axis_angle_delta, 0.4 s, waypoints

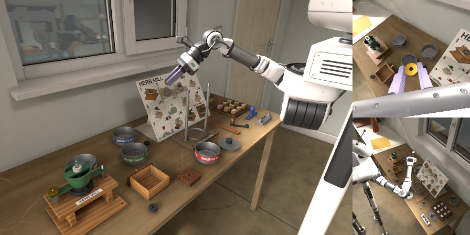R 713 40 322, 42 60 -68, 81 -58 0, 26. Base. Camera 107 648 590, 61 -66 -45, -73 -69 2

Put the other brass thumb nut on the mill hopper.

position: -2.3 12.2 -6.1; rotation: 0.71 -0.43 0.55 4.0; gripper: 0.0
base: 0.0 0.0 0.1
